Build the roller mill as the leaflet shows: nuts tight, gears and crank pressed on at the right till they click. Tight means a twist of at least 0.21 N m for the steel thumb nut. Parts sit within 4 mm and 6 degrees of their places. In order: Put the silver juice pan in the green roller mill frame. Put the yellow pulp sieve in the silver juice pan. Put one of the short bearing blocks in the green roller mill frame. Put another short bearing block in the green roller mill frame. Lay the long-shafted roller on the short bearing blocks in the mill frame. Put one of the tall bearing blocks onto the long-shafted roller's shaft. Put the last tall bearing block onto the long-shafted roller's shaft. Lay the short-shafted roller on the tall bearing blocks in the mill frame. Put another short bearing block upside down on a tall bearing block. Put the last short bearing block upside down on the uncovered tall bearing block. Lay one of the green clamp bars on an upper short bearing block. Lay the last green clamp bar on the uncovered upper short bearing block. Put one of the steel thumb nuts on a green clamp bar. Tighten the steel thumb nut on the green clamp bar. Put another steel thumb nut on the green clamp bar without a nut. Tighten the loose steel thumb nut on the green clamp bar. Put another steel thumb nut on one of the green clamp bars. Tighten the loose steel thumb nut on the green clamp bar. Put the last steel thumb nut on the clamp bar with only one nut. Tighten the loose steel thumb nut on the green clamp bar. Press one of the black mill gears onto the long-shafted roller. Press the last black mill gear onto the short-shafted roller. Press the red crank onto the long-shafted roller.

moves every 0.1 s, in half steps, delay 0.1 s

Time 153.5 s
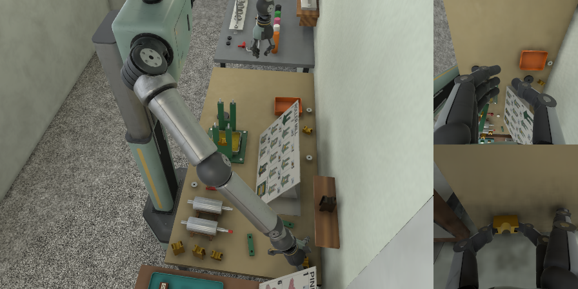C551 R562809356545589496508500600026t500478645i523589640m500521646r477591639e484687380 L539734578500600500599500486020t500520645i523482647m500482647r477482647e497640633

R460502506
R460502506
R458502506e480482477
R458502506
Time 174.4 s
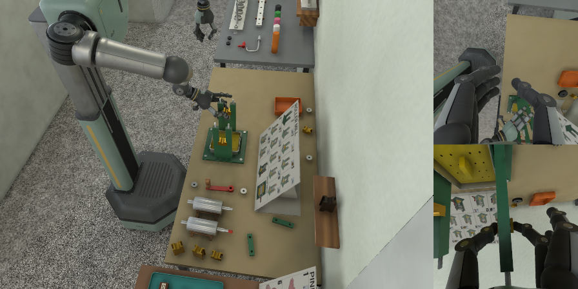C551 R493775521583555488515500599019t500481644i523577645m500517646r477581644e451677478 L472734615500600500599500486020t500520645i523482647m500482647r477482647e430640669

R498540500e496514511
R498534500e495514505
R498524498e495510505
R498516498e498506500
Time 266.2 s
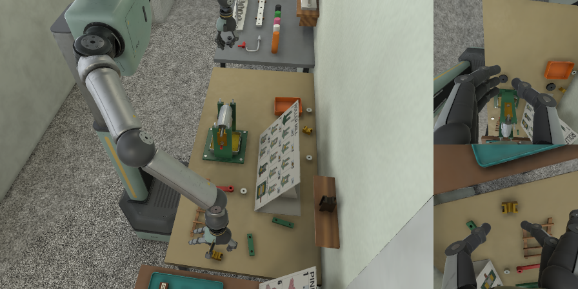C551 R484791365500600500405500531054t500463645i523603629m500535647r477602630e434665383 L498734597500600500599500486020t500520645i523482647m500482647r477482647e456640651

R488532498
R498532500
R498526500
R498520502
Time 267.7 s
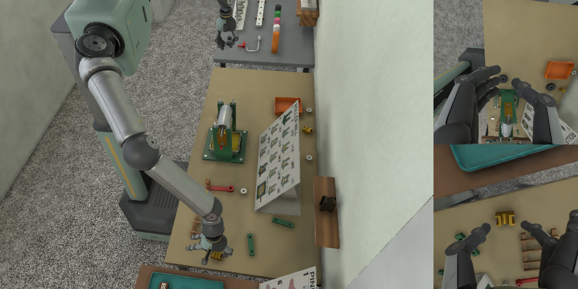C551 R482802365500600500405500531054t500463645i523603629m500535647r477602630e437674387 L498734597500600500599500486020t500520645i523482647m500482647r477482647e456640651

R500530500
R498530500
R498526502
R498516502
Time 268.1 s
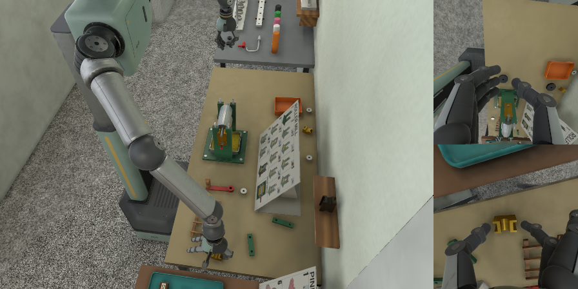C551 R482808365500600500405500531054t500463645i523603629m500535647r477602630e439679391 L498734597500600500599500486020t500520645i523482647m500482647r477482647e456640651

R498506500
hold
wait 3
R500502500
hold
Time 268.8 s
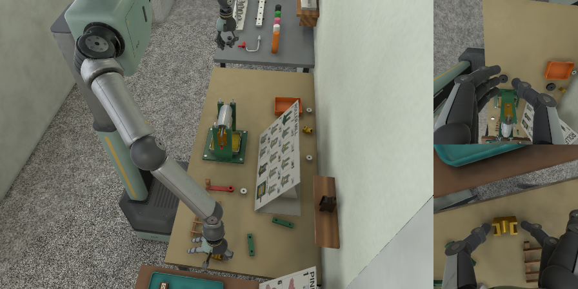C551 R482809365500600500405500531054t500463645i523603629m500535647r477602630e439680391 L498734597500600500599500486020t500520645i523482647m500482647r477482647e456640651

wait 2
Rt500504500m500496500r500501499
Rt500507500m500493500
R500500500t500510500m500490500
Rt500512500m500488500
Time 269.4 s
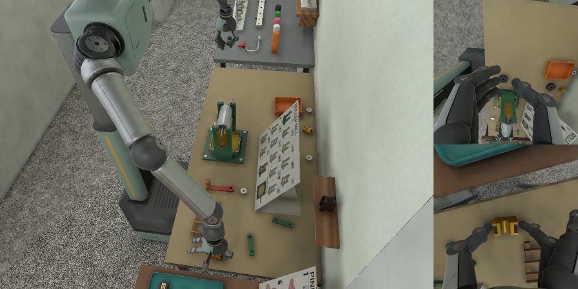C551 R482809365500600500405500531043t500469645i523603629m500529647r477601631e439680392 L498734597500600500599500486020t500520645i523482647m500482647r477482647e456640651

Rt500512500m500488500
Rt500503499i500499501m500495498
Rt500508498i500496504m500487496r500499501
Rt500513495i500494505m500479491r500496503
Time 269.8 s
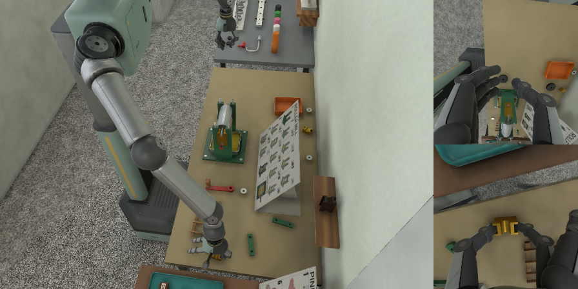C551 R482809365500600500405500531026t500476645i523602630m500520646r477601631e440680392 L498734597500600500599500486020t500520645i523482647m500482647r477482647e456640651

Rt500517494i500494505m500476490r500493505
Ri500494505r500493505
Rt500517494i500494505m500477491r500493505
Ri500493505m500477490r500493504
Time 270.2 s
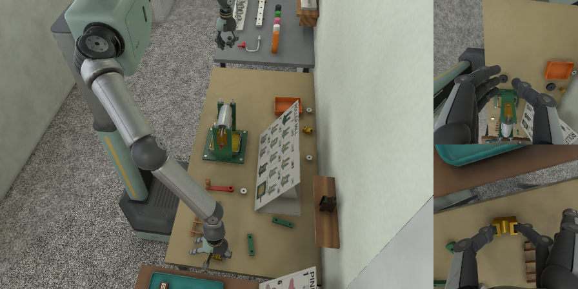C551 R482809365500600500405500531023t500478644i523595636m500519646r477593637e440680392 L498734597500600500599500486020t500520645i523482647m500482647r477482647e456640651

Rr500493504
Rm500476490r500493504
Ri500495503r500493504
Ri500495503r500493504 Lt500503502i500495502m500497501r500496501
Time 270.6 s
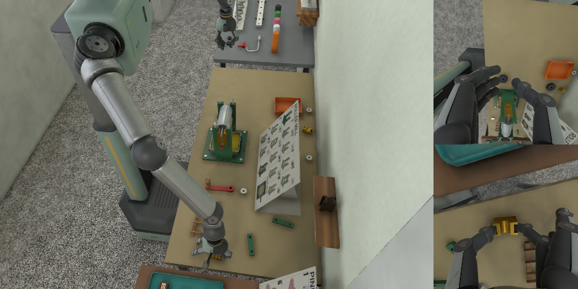C551 R482809365500600500405500531023t500478644i523589640m500519646r477584642e440680392 L498734597500600500599500486020t500520645i523482647m500482647r477482647e456640651

Ri500495503r500493503 Lt500516505i500482504m500484504r500482504
Lt500536505i500452502m500464504r500452502
Ri500497501 Lt500545501i500434490m500454500r500433490
Lt500541497i500442484m500459496r500442484
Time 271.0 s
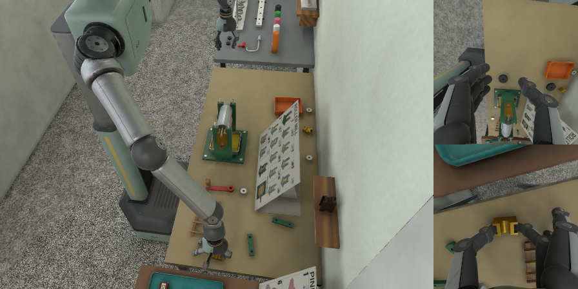C551 R482809365500600500405500531023t500478644i523584643m500519646r477577645e440680392 L498734597500600500599500486079t500547651i523439650m500451652r477439650e456640651

Ri500498501 Lt500526495
Ri500496502 Lt500516495i500485491r500485491
Lt500508497i500488491r500488491
hold
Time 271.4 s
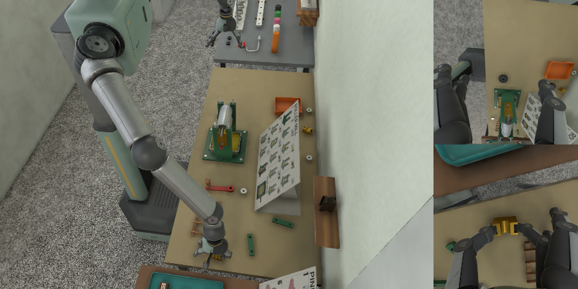C551 R482809365500600500405500531023t500478644i523580645m500519646r477577645e440680392 L498734597500600500599500486126t500573646i523404634m500426647r477403634e456640651

R498488500 L492500489492492501500t500499499m500503500
R498464500 L485498468479478505500t500494499m500507499
R496442515506500499500 L476498445463464512500t500491499m500510499
R490428542518498497500 L467498426450450518500t500490499m500510499
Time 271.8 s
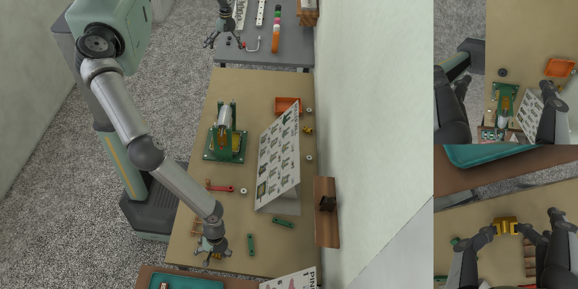C551 R482802366500600502405500531023t500478644i523579645m500519646r477577645e437673387 L495734590497599484600503501118t500569645i523398630m500434647r477398630e452642654

R488428567528498496500 L463498415445444526500t500490500m500510500
R487434585534498495500 L462498411442444533500t500492500m500510500
R486440597538496494500 L462500407441444541500t500493500m500511500
R485446601538496494500 L462500409440448547500t500494500m500511500
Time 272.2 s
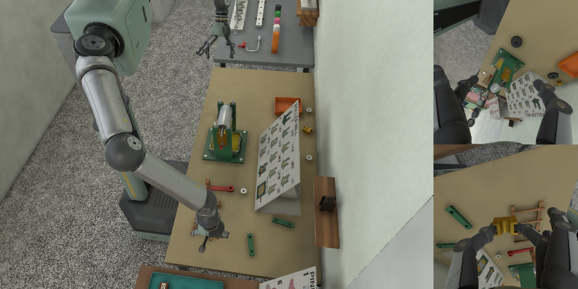C551 R480787384504597524404497528023t500478644i523579645m500519646r477577645e425663379 L487733569491582444587534535095t500559645i523398630m500446647r477398629e443647658

R485448601538496494500e463476483 L460502409441454551500t500493500m500511500
R485450601538496494500 L460502409444460557500t500493500m500511500
R485450601538498494500 L462502409444466561500t500492500m500512500
R483450604538498494500 L462504407445472565500t500491500m500512500e562538470
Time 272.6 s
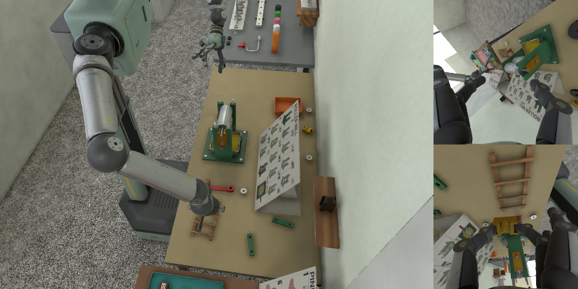C551 R477775406507587549403494525023t500478644i523579645m500519646r477577645e417659376 L479732548486547413551579534075t500552645i523398630m500459647r477398629e445652656

R485450603537496492500 L465504412449478562500t500491500m500512500e562554466
R485450603537496492500 L471504426456486555500t500491500m500505500e551572462
R485450603537498492500 L474506437464492546500t500491500m500505500
R485450603535498493500 L480504448473496534500t500491500m500503500
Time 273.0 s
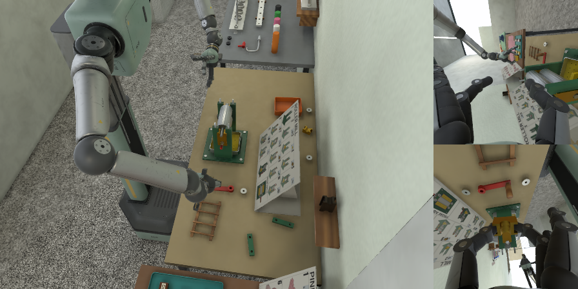C551 R474764429511571570402494521023t500478644i523579645m500519646r477577645e411659374 L474732531484510402511599508056t500542645i523398630m500469647r477398629e457665648

R483450604537498492500 L485502456483498523500t500490500m500503500
R483452604537498490500 L491502465491498509500t500493500m500501500
R483452604537498490500 L494502473496498503500t500493498i500501501m500512497r500501501
R485452603535498491500e507512503 L493502481t500498499i500500499m500501500r500500499
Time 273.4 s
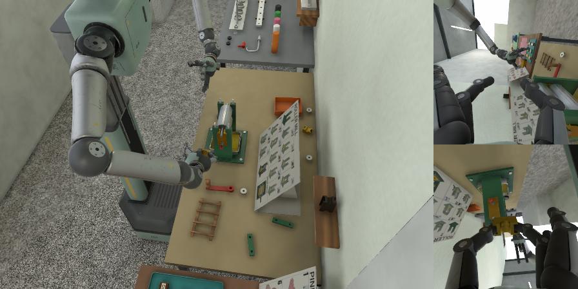C551 R471752451513549586402495518023t500478644i523579645m500519646r477577645e408661374 L472732523485500401500600500042t500533645i523398630m500473646r477398630e461673644

R486452605535498493500 L494502485t500496500
R487452603535500493500 L496502486
R485454601535500491500 L497502490
R487456599535500491500 L497500494t500499500i500498498r500498498
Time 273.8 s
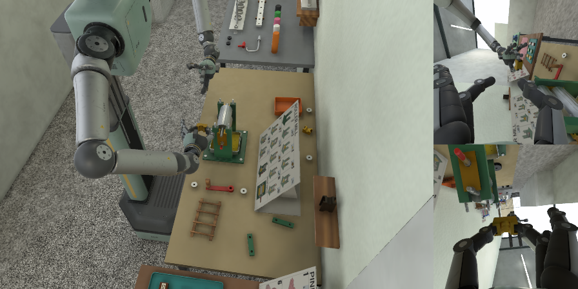C551 R469741474514525596401497515023t500478644i523579645m500519646r477577645e411666375 L471732520485500401500600500040t500530645i523402633m500473647r477401633e462674642

R490462593531500491500 Lm500499500
R492472580525500494500 Li500498498r500498498
R494480566521500495500 Li500495496
R496488553516500496500e527530518 Lr500498498
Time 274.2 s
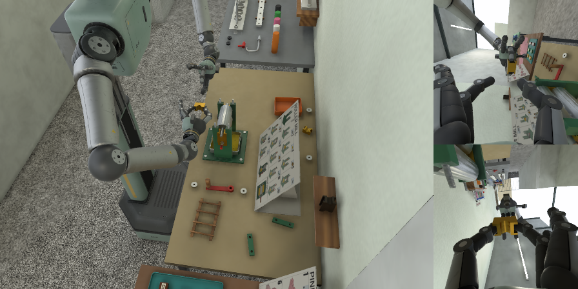C551 R468734492514505599401499514023t500478644i523579645m500519646r477577645e416675379 L471732519485500401500600500040t500530645i523403634m500472647r477403634e462674642

R498494541510502497500
R501498534
R502500528502500500500 Li500498498
R501500520
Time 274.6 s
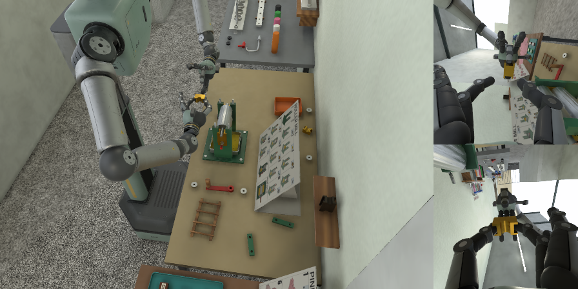C551 R468733500515500599401499515023t500478644i523579645m500519646r477577645e420679382 L471732519485500401500600500040t500530645i523399630m500472647r477405635e462674642

R498502516i500499500m500477491
R498502516 Li500498498
R500500512
Li500497497
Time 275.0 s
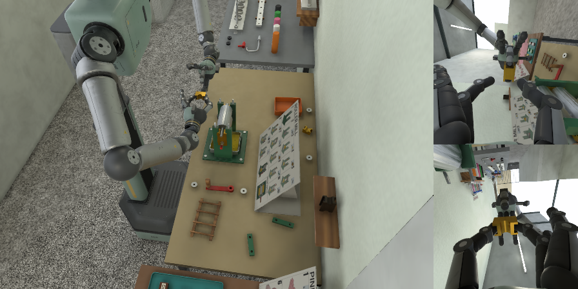C551 R469733503515500599401499515023t500479644i523577645m500519646r477577645e422681384 L471732519485500401500600500040t500530645i523399631m500472647r477405635e462674642

hold
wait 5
L496506488
L495510479500502502500
L494510473
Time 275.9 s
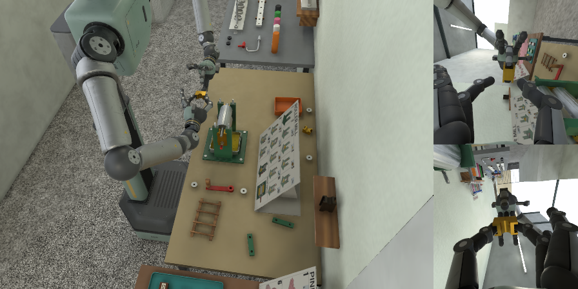C551 R469732503515500599401499515023t500479644i523578645m500519646r477577645e422681384 L471733518485500401500600500040t500530645i523399631m500472647r477405635e463676640

L494506473500500500500
L494502473
L492500475
L496500484
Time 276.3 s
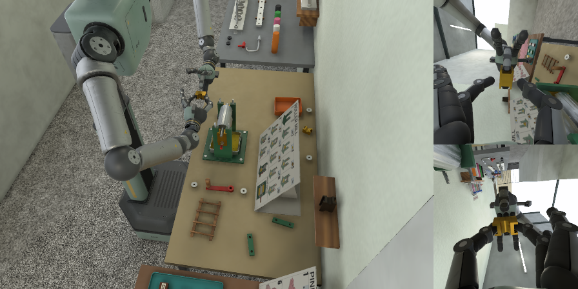C551 R469732503515500599401499515023t500479644i523578645m500519646r477577645e422681384 L470734512485500401499600500040t500530645i523399631m500472647r477405635e466679637

R498502500
L498502500
hold
hold
hold
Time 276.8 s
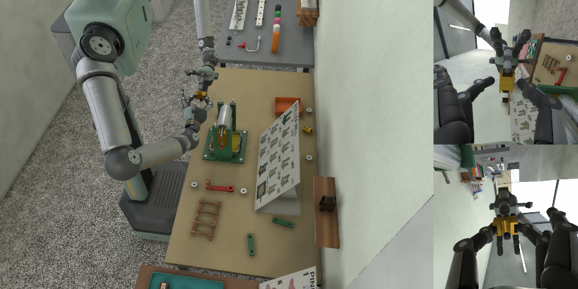C551 R469733503515500599401499515023t500479644i523578645m500519646r477577645e422681384 L470734510485500401499600500040t500530645i523399631m500472647r477405635e466679637

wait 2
Lt500496500i500498498m500503500r500493494
Lt500493500m500507500
Lt500490500m500510500
Lt500498500m500502500
Lt500493498i500499499m500510497r500498498
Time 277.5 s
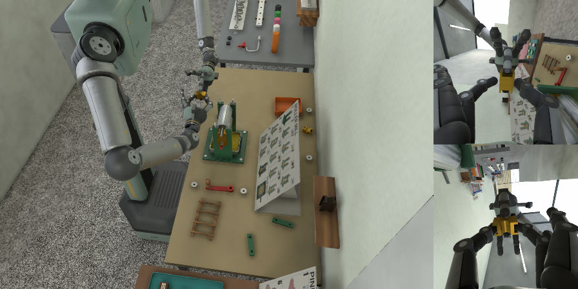C551 R469733503515500599401499515023t500479644i523578645m500519646r477577645e422681384 L470734510485500401499600500026t500523645i523400632m500479647r477400632e466679637

Lt500499500i500497497m500502500r500497497
Lt500500501i500497497m500504500
Lt500496499i500497497m500505499r500497497
Lt500489496i500501500m500515494r500500499
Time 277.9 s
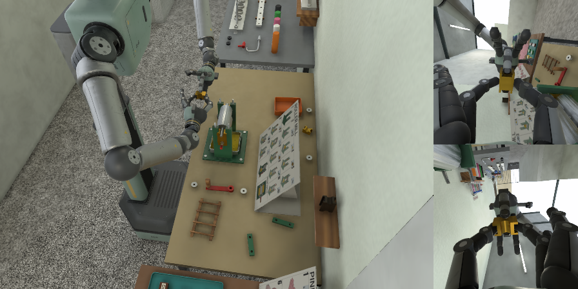C551 R469733503515500599401499515023t500479644i523578645m500519646r477577645e422681384 L470734510485500401499600500023t500523645i523401632m500482646r477401632e466679637

Lt500482493i500503503m500523489r500503503
Li500505504r500505504
Lt500483494i500505503m500523490r500505504
Li500505503r500505504
Li500505503r500504503
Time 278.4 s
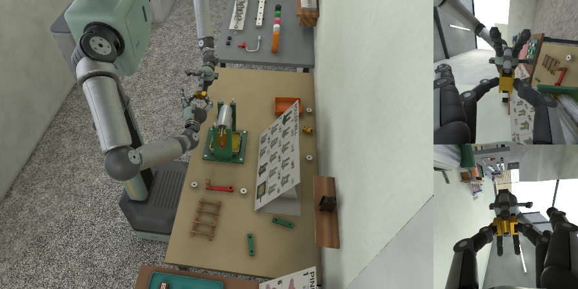C551 R469733503515500599401499515023t500479644i523578645m500519646r477577645e422681384 L470734510485500401499600500019t500520644i523408638m500483645r477407637e466679637

Li500507504r500503502
Rt500508497m500488496
Rt500500499m500499500 Li500507504
Rt500499500m500501500 Li500506503r500501501
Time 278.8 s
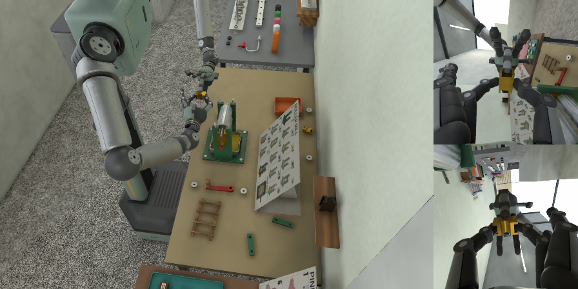C551 R469733503515500599401499515024t500478644i523578645m500520646r477577645e422681384 L470734510485500401499600500019t500520644i523415642m500483646r477411640e466679637

hold
Rt500499500
Rt500499500i500502499m500501500r500502499 Li500503501
Rt500495500i500503499m500505500r500503499
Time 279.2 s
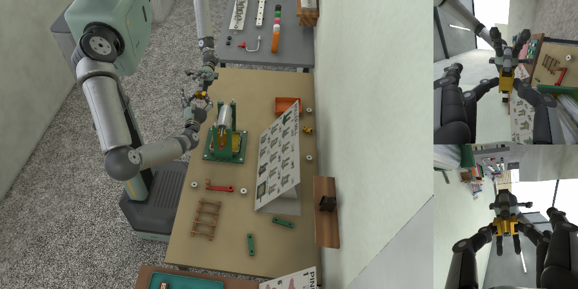C551 R469733503515500599401499515028t500476644i523578645m500522647r477577645e422681384 L470734510485500401499600500019t500520644i523420644m500483646r477413641e466679637

Rt500490500i500513493m500510499r500514493
Rt500485500i500516491m500511500r500517491
Rt500490500i500515490m500509500r500516490
Ri500513491r500511492
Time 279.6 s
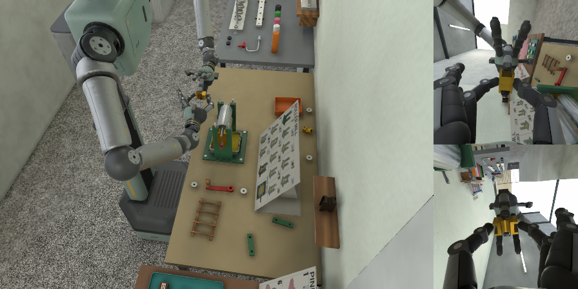C551 R469733503515500599401499515050t500465645i523593637m500532646r477595636e422681384 L470734510485500401499600500019t500520644i523422645m500483646r477413641e466679637

Ri500509493m500503500r500505496
hold
Ri500502498r500504496
Ri500502498r500504497
hold
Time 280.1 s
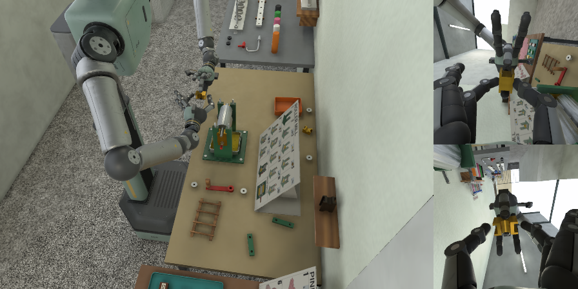C551 R469733503515500599401499515054t500463645i523600631m500535646r477599632e422681384 L470734510485500401499600500019t500520644i523422645m500483646r477413641e466679637

Ri500503497
hold
hold
R496502501
hold
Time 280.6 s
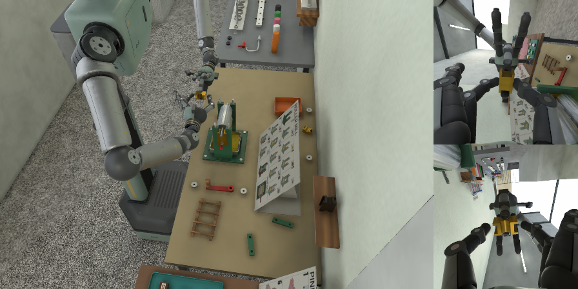C551 R469733503515500599401499515054t500463645i523600631m500535646r477602629e422681384 L470734510485500401499600500019t500520644i523422645m500483646r477413641e466679637

hold
hold
R494502477 L504502524502500500500
R492502449496500501500 L512502539508500499500e493468523
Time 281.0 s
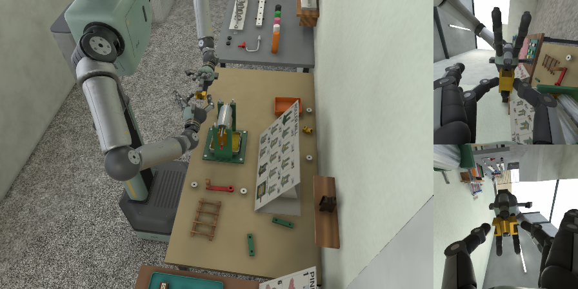C551 R468733501515500599401499515054t500463645i523600631m500535646r477602629e421680383 L470734512485500401499600501019t500520644i523422645m500483646r477413641e465678638

R492500420480500503500 L523502507538500494500
R491498402462500506500 L531502461567500488500
R497496387447500508500 L531502437582502484500
R500498383439498509500 L526506433587502485500e604420410
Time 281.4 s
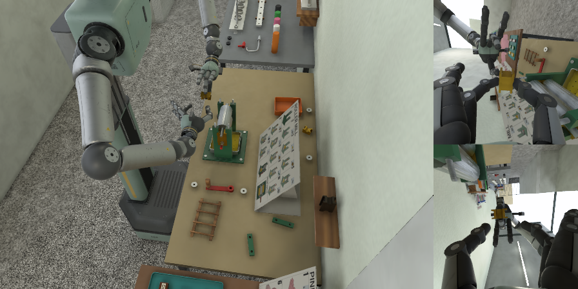C551 R467733481515525596401499516054t500463645i523600631m500535646r477602629e408664375 L477735507486541410506591541019t500520644i523422645m500483646r477413641e474665636

R503498388437498510500 L525506440582502484500
R505500398441498509500 L526508445577502484500e605430337
R505498402443498509500 L526506445573500485500e589436311
R504500408445498508500 L523506448567500486500
